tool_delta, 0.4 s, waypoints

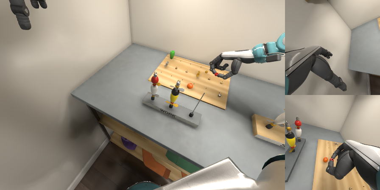R 308 345 392, -34 93 -15, -52 -6 85, 2, tips 18 33 106, 18 57 108, 7 44 65. L -224 81 290, -14 99 -2, 27 2 -96, 96, tips 15 12 123, 21 -106 124, 4 -106 125. Base. Head -19 50. Camera 1327, 0 77 64, 100 0 0

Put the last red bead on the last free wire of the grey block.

R591463488510502477498t500504498i501493496m500501498 B500500500 E501500
